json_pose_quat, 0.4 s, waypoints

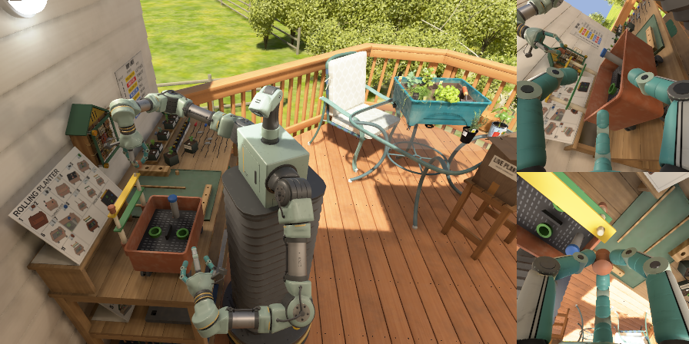R 497 -300 1232, 0 0 -100, -29 -96 0, 22, tips 0 -19 146, 16 9 146, -18 10 146. L 391 155 1076, -11 -99 0, -86 10 -50, 67, tips 0 42 146, 36 -21 147, -36 -21 146. Base. Camera 478 867 1999, -34 -72 -61, -91 42 1
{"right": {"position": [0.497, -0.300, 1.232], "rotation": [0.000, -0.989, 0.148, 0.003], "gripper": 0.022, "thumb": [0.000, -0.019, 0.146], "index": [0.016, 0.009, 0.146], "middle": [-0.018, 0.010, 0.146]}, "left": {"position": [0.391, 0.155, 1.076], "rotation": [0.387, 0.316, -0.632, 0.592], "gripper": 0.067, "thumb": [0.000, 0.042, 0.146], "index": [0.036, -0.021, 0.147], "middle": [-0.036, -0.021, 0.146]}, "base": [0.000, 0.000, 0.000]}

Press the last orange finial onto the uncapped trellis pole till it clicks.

{"right": {"position": [0.513, -0.293, 1.243], "rotation": [0.000, -0.988, 0.157, 0.001], "gripper": 0.007, "thumb": [0.000, -0.010, 0.143], "index": [0.006, 0.004, 0.141], "middle": [-0.008, 0.004, 0.141]}, "left": {"position": [0.390, 0.155, 1.076]}}
